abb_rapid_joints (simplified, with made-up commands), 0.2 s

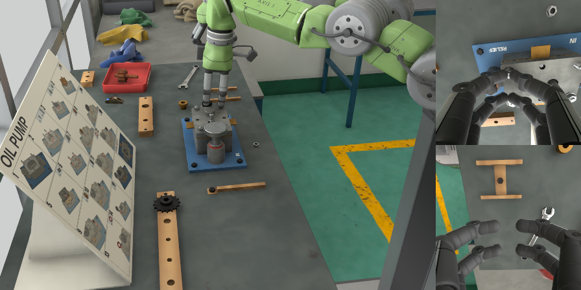R joints 33 -11 87 39 116 152 83, 444 -432 110, 0 0 -100, 100 1 0, 18, tips 18 -17 131, 18 17 130, -18 17 130, -18 -17 130. L joints -44 16 82 1 34 -114 -16, 477 -165 92, 10 -1 -99, 13 99 0, 1, tips 19 8 147, 18 -9 147, -18 -7 147, -18 7 147. Torso joints 815. Base. Camera 584 834 606, -10 -84 -54, -99 12 -2
T_ROB_R: MoveAbsJ [32.8,-11.5,86.6,39.5,116.1,152.5,82.7], v10, fine, tool0;
T_ROB_R: g_MoveTo 18.0;
T_ROB_R: Set_thumb [18.2,-17.0,130.9];
T_ROB_R: Set_index [18.4,17.0,130.3];
T_ROB_R: Set_middle [-18.4,17.1,130.5];
T_ROB_R: Set_ring [-18.4,-17.0,130.5];
T_ROB_L: MoveAbsJ [-44.1,15.6,81.6,1.0,34.1,-114.2,-16.0], v10, fine, tool0;
T_ROB_L: g_MoveTo 1.4;
T_ROB_L: Set_thumb [18.5,8.5,146.9];
T_ROB_L: Set_index [18.4,-8.9,146.7];
T_ROB_L: Set_middle [-18.4,-6.9,146.7];
T_ROB_L: Set_ring [-18.4,7.0,146.8];
Set_torso [815.2];
Set_base [0.0,0.0,0.0];

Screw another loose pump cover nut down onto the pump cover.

T_ROB_R: MoveAbsJ [32.8,-11.4,86.6,39.4,116.1,152.5,82.7], v10, fine, tool0;
T_ROB_R: g_MoveTo 18.1;
T_ROB_R: Set_thumb [18.2,-17.3,130.8];
T_ROB_R: Set_index [18.4,16.5,130.4];
T_ROB_R: Set_middle [-18.4,16.6,130.7];
T_ROB_R: Set_ring [-18.4,-16.5,130.5];
T_ROB_L: MoveAbsJ [-44.0,15.2,81.2,1.9,34.5,-114.2,-20.1], v20, fine, tool0;
T_ROB_L: g_MoveTo 0.0;
T_ROB_L: Set_thumb [18.5,1.9,144.1];
T_ROB_L: Set_index [18.4,1.1,142.7];
T_ROB_L: Set_middle [-18.4,0.7,142.7];
T_ROB_L: Set_ring [-18.4,-0.4,142.7];
Set_base [0.1,0.1,0.0];
